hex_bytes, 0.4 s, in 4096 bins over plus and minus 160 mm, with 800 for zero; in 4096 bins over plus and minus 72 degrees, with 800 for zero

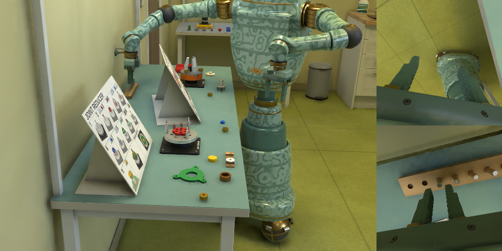R -287 643 2192, -5 100 2, 5 -1 100, 22. L 369 573 1749, 0 100 0, -73 0 69, 66. Base. Camera 1538, 1 37 93, 100 -2 0

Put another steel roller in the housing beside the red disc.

81F81293C800800800CDA800800800800800800672800800800
